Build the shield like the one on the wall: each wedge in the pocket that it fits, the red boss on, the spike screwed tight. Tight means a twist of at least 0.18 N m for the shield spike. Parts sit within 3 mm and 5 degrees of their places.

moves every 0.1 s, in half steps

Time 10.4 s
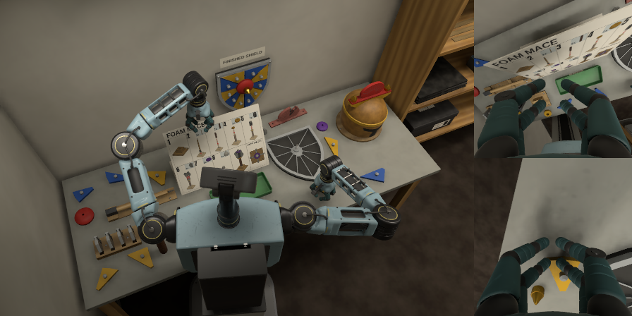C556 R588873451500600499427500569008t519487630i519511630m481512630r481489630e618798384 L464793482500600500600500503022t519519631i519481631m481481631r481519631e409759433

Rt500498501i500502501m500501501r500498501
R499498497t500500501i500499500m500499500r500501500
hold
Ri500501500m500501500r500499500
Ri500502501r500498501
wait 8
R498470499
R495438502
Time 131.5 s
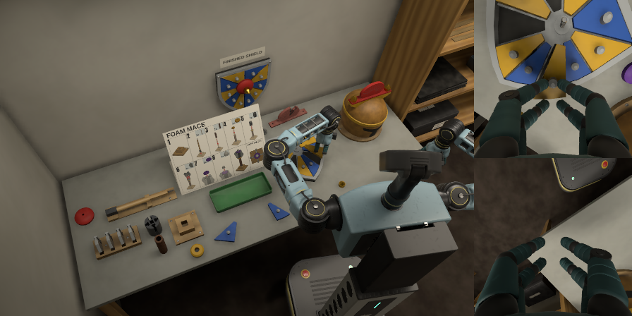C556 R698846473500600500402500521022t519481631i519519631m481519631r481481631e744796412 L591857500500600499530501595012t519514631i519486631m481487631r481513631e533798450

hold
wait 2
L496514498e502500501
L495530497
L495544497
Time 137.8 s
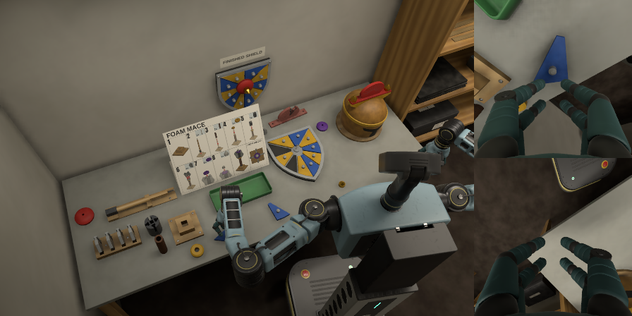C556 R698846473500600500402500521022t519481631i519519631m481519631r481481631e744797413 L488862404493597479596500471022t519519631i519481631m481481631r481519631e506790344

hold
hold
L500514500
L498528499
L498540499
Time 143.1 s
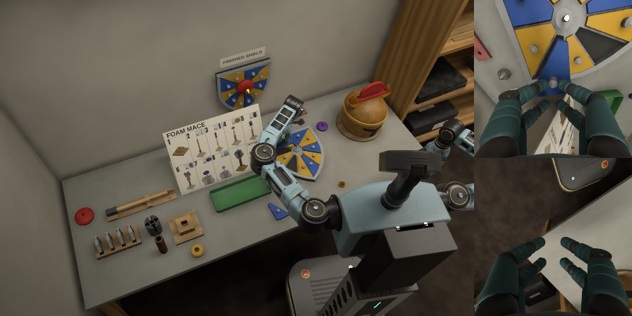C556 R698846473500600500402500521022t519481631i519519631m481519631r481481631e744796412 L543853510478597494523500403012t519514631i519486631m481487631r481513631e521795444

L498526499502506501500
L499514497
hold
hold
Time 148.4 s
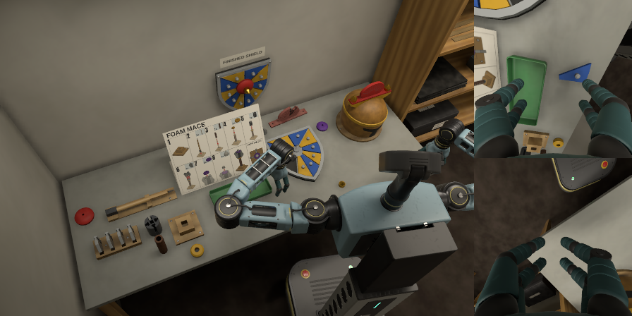C556 R698846473500600500402500521022t519481631i519519631m481519631r481481631e744796412 L535845449494600497555501417086t519551631i519449631m481449631r481551631e491793391

L365502381504472493500e526494281
L361502406504474493500e543498316
L368500429503478495500e545502362
L383502452503482495500e538502409
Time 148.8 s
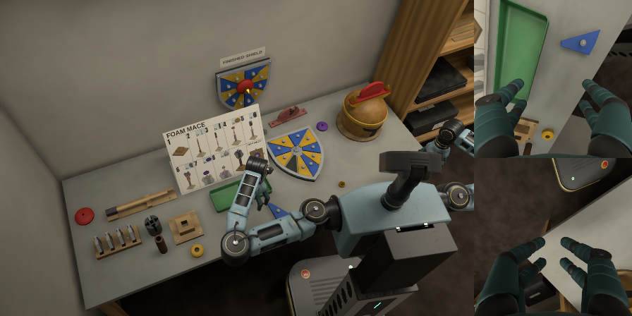C556 R698846473500600500402500521022t519481631i519519631m481519631r481481631e744796412 L512845432499600499567500426086t519551631i519449631m481449631r481551631e496792360

L400502467502486496500e526500446
L420500481501488498500e515502465
L439500488
L459500493502494501500
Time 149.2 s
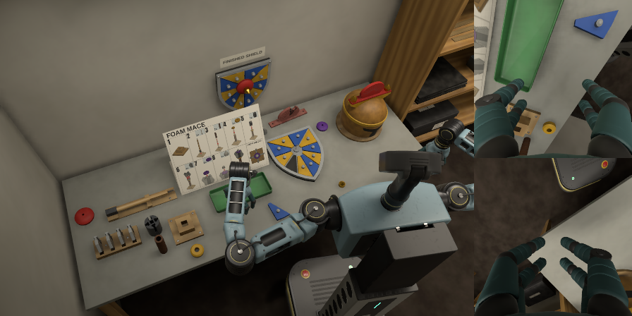C556 R698846473500600500402500521022t519481631i519519631m481519631r481481631e744796412 L500845429501600500571500430086t519551631i519449631m481449631r481551631e500792353

L473500496
hold
hold
hold
hold
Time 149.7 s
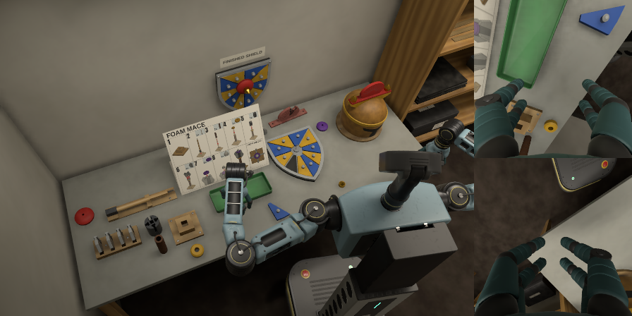C556 R698846473500600500402500521022t519481631i519519631m481519631r481481631e744796412 L497845429500600501572500431086t519551631i519449631m481449631r481551631e500792352

hold
hold
hold
L502500501
R498500499
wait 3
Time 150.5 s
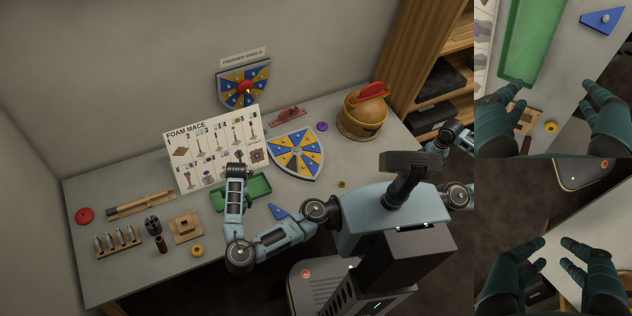C556 R698846473500600500402500521022t519481631i519519631m481519631r481481631e744795413 L497845429500600501572500431086t519551631i519449631m481449631r481551631e500792352

R501498498 B500501500
B500505499
B499513496
B498522493
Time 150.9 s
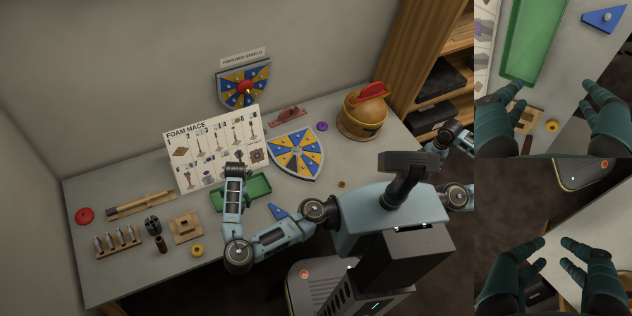C556 R697846472500600500402500521022t519481631i519519631m481519631r481481631e742795412 L496845429500600501572501431086t519551631i519449631m481449631r481551631e498792352

B497532490
B497541488
B497549485
B497555483
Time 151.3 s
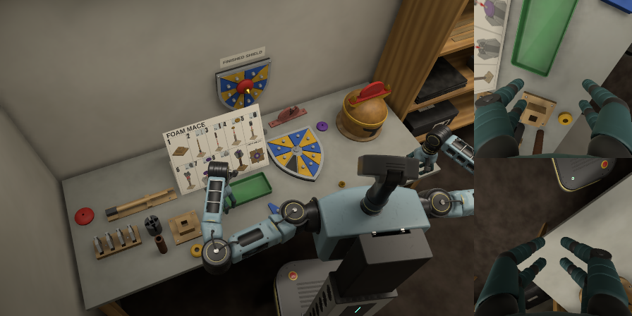C556 R682846465500600500403500525022t519481631i519519631m481519631r481481631e728795404 L479845430500600501569500428086t519551631i519449631m481449631r481551631e481792353

B496561481
B496565480
B496568479
B496570479
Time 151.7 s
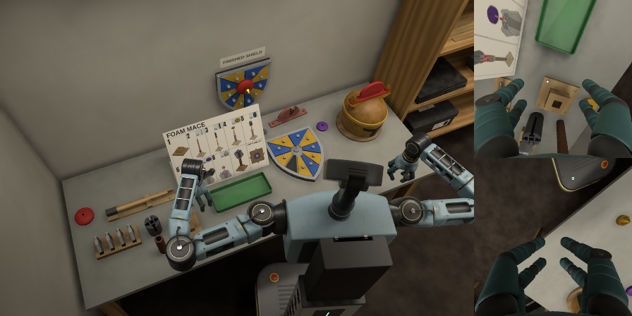C556 R660846456500600500405500531022t519481631i519519631m481519631r481481631e704795393 L456845433500600501565500424086t519551631i519449631m481449631r481551631e454792356

B496571478
B496570478
B496568479
B496564481
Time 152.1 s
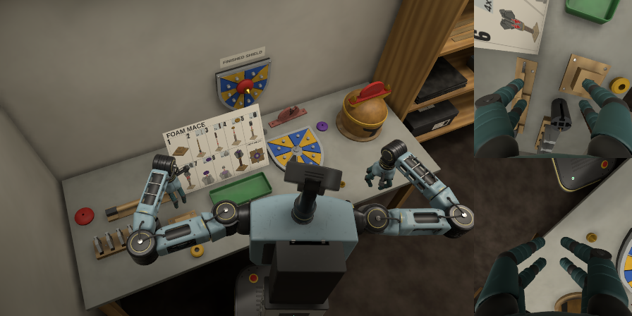C556 R636845448500600500407500536022t519481631i519519631m481519631r481481631e676795383 L431846438500600501560500420086t519551631i519449631m481449631r481551631e425792361

B496559482
B496553484
B497546486
B497538488
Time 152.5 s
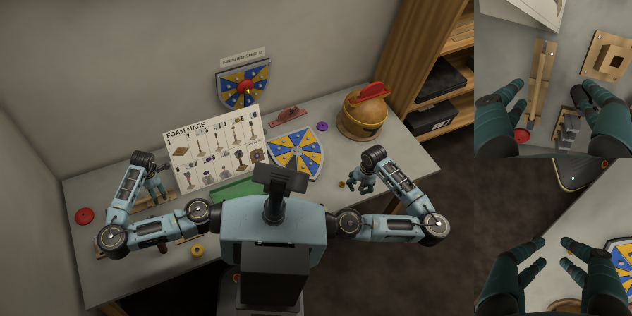C556 R618845443501600500409501541022t519481631i519519631m481519631r481481631e654795376 L413846442501600501556500417086t519551631i519449631m481449631r481551631e402792366

B498529490
B498520494
B499511497
hold
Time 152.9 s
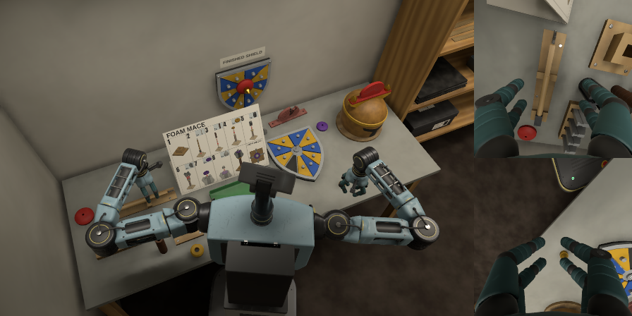C556 R612845442500600500409501542022t519481631i519519631m481519631r481481631e645796373 L407846444501600501555500417086t519551631i519449631m481449631r481551631e393792368

hold
hold
hold
hold
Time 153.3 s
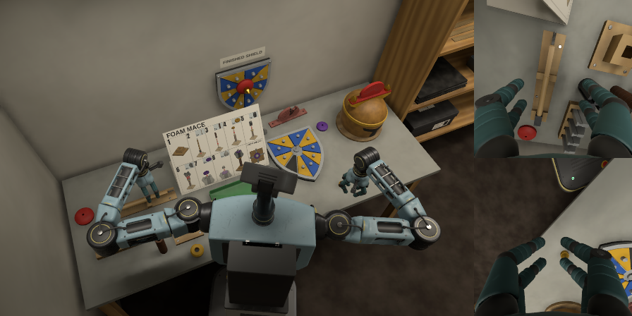C556 R613846442500600500409500542022t519481631i519519631m481519631r481481631e645795373 L408845444500600501555500417086t519551631i519449631m481449631r481551631e393792368

R471498504500490500500
R441500511500478500500
R398500517500458500500
R363500516500444500500
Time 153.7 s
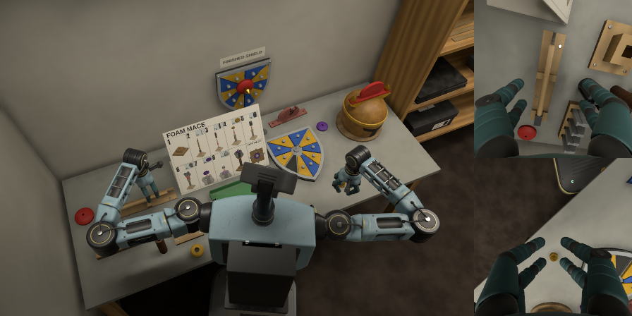C556 R603846444501600500405501530022t519481631i519519631m481519631r481481631e645793378 L408845444500600501555500417086t519551631i519449631m481449631r481551631e393792368

R337500510500432500500
R323500503499424502500e469444650
R316504495501420503500e448442662
R315508488501420503500e428446665
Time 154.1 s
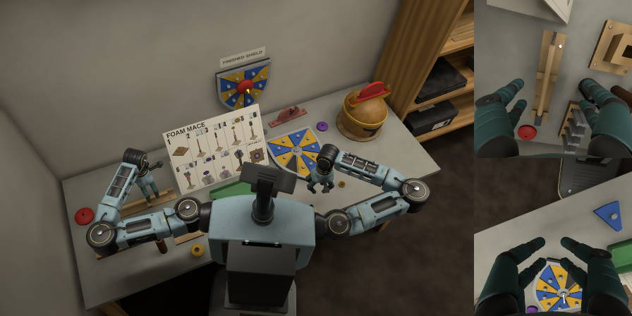C556 R576846444502600500400502490022t519481631i519519631m481519631r481481631e641785401 L407845444500600501555500417086t519551631i519449631m481449631r481551631e393792368

R316516479501420503500e407454664
R321524470499422502500
R339536466498426504500
R362548464498434504500
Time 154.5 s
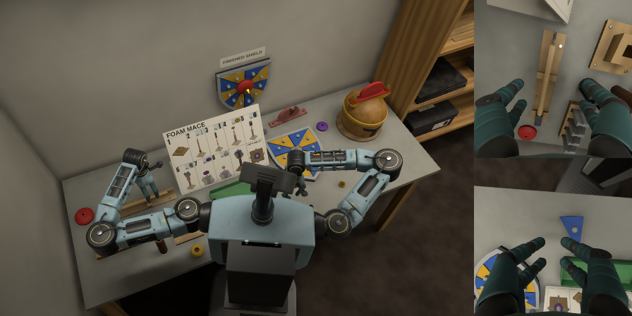C556 R549850440502600500413502451022t519481631i519519631m481519631r481481631e624779426 L407846444500600501555500417086t519551631i519449631m481449631r481551631e393792368

R396558467500446504500
R430562475500460504500
R460558483500474504500
R482550491501484503500
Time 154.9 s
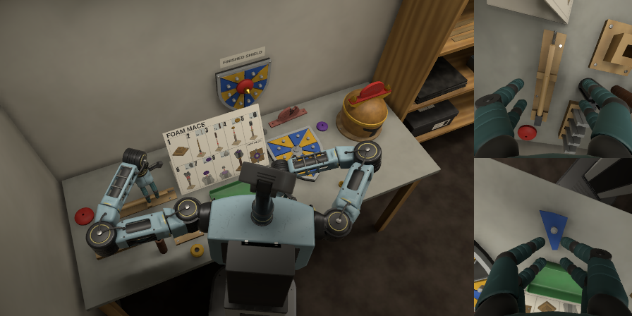C556 R538859436501600500425500433022t519481631i519519631m481519631r481481631e611783437 L407846444500600501555500417086t519551631i519449631m481449631r481551631e393792368

R494536495
R500524496
hold
hold
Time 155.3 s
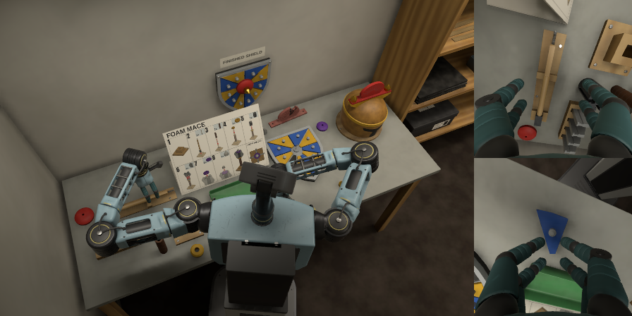C556 R537863436501600500427501432022t519481631i519519631m481519631r481481631e610785438 L407846444500600501555500417086t519551631i519449631m481449631r481551631e393792368

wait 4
R503500499
hold
hold
R505514498
R505528498e496510503
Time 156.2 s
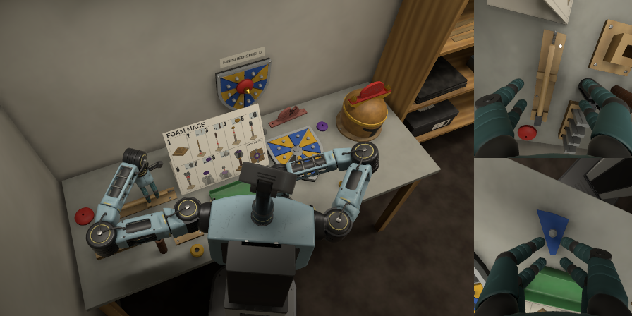C556 R537864436501600500427500432022t519481631i519519631m481519631r481481631e610786438 L407846444500600501555500417086t519551631i519449631m481449631r481551631e393792368

R505542498e493516505
R503546499
R503540499
R502530496
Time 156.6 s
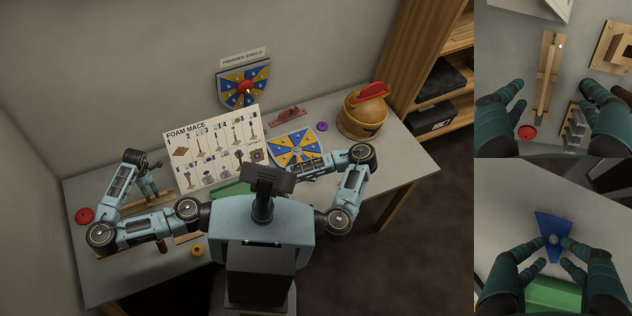C556 R538871436501600500427501432022t519481631i519519631m481519631r481481631e609789439 L407846444500600501555500417086t519551631i519449631m481449631r481551631e393792368

R501516498
hold
hold
Rt500504500i500496500m500495500r500505500
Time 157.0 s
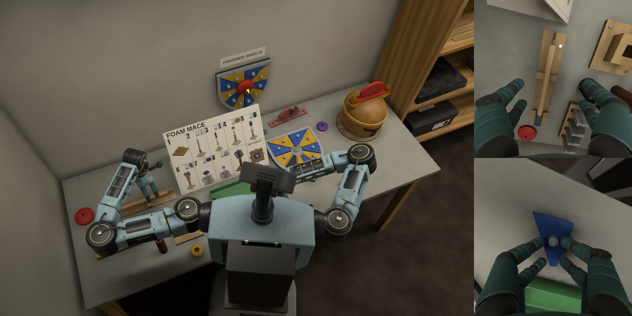C556 R538873436501600500427501432022t519481631i519519631m481519631r481481631e609790439 L407846444500600501555500417086t519551631i519449631m481449631r481551631e393792368

hold
Rt500504500i500496500
Rt500501499m500497499r500503499
Rt500501499i500498499m500498499r500503499
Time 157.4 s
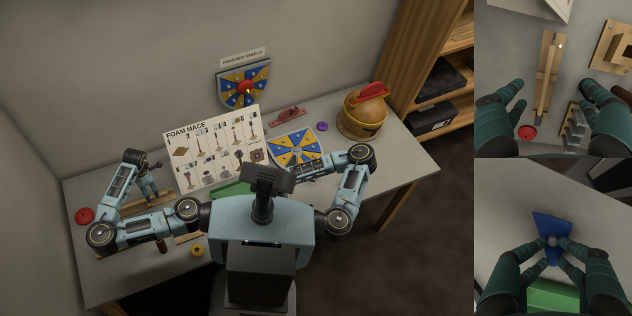C556 R538873436501600500427501432014t519485630i519515631m481514631r481486631e609790439 L407846444500600501555500417086t519551631i519449631m481449631r481551631e393792368

Rt500501500m500498499
hold
hold
hold
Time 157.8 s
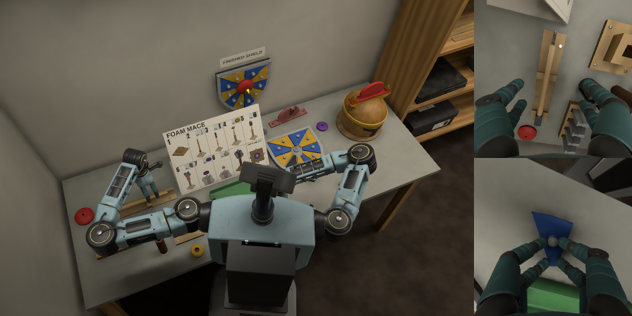C556 R538873436501600500427501432013t519485631i519515630m481512630r481488630e609790439 L407846444500600501555500417086t519551631i519449631m481449631r481551631e393792368

R503474499
R502446501500502500500
R507408512500510500500
R514382527500520500500
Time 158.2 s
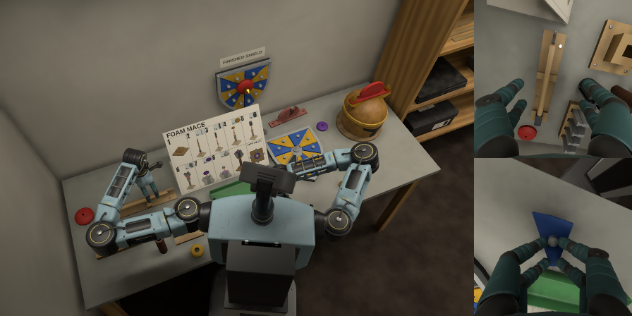C556 R538866437501600500426501433013t519485631i519515630m481512630r481488630e610786438 L407846444500600501555500417086t519551631i519449631m481449631r481551631e393792368

R527376558500536500500e539444466
R540386586500552500500i500499500e538448463
R552416617500564500500e533468469
R562444637500570500500e521484479
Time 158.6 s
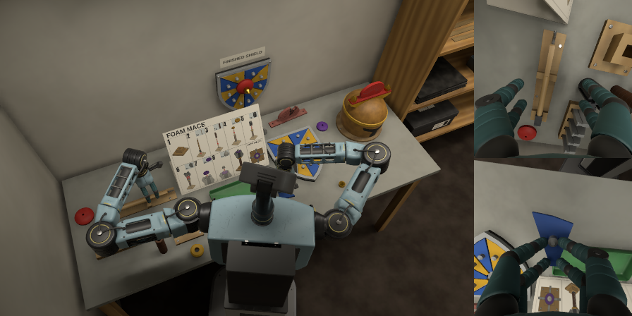C556 R544847451500600500410500456013t519485631i519515631m481512630r481488630e616779433 L407846444500600501555500417086t519551631i519449631m481449631r481551631e393792368

R567472651500572500500e511498492
R571488655500572500500e499504502
R570502652502570501500e487512514
R569510647503568499500e476514522
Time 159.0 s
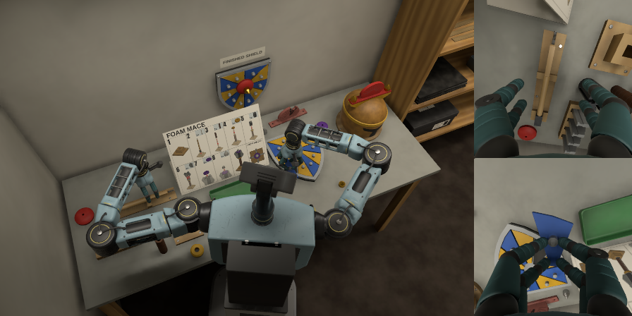C556 R554845475500600499400500493013t519485631i519515631m481512630r481488630e617779433 L407846444500600501555500417086t519551631i519449631m481449631r481551631e393792368

R561522630503562499500e473520524
R553534610503554499500e470522525
R538546581503542499500
R526554555504530497500
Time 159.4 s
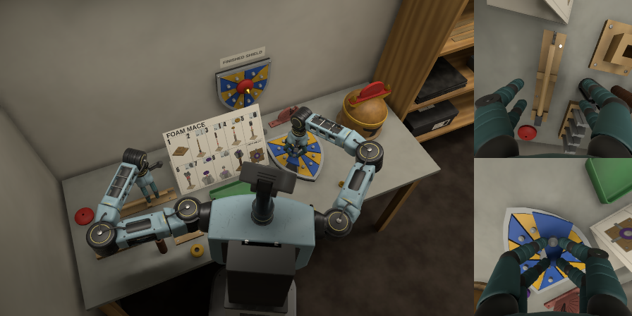C556 R561850492500600498402500521013t519485631i519515631m481512630r481488630e612782436 L407846444500600501555500417086t519551631i519449631m481449631r481551631e393792368

R516552530504520497500
R509544513
R505532503
R503522499502502501500
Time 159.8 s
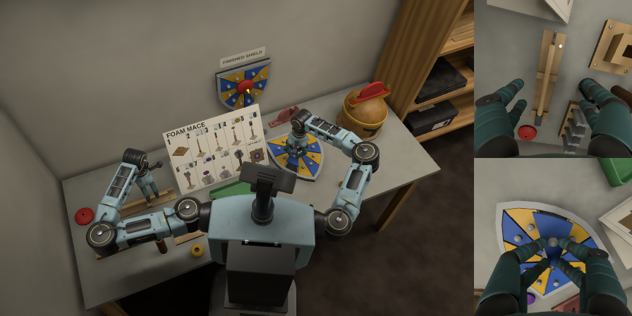C556 R562857495501600499404501527013t519485631i519515631m481512630r481488630e610786438 L407846444500600501555500417086t519551631i519449631m481449631r481551631e393792368

hold
hold
hold
hold
R501514498
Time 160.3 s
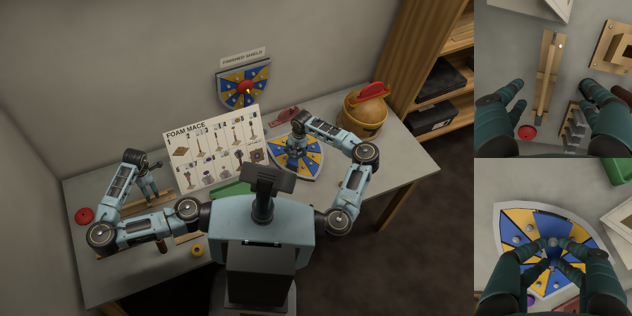C556 R562858495500600500404500528013t519485631i519515631m481512630r481488630e610786438 L407846444500600501555500417086t519551631i519449631m481449631r481551631e393792368

R501530498
R501544498
R501548498
R501542498
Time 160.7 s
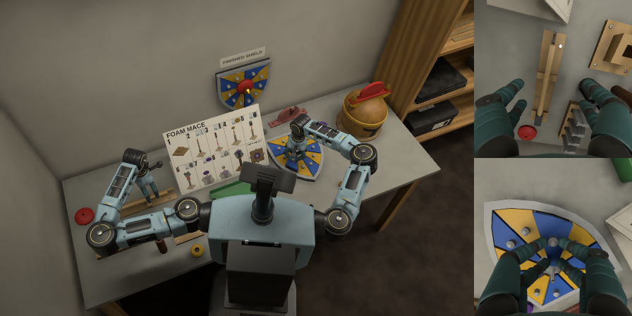C556 R562865495500600500404500528013t519485631i519515631m481512630r481488630e610789439 L407846444500600501555500417086t519551631i519449631m481449631r481551631e393792368

R502536496
R501528498
R502522496
R501514498
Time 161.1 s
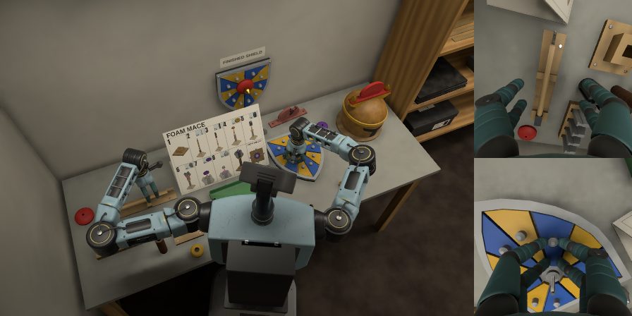C556 R562869495500600500404500528013t519485631i519515631m481512630r481488630e609792439 L407846444500600501555500417086t519551631i519449631m481449631r481551631e393792368

R501508498
R501504498
hold
hold
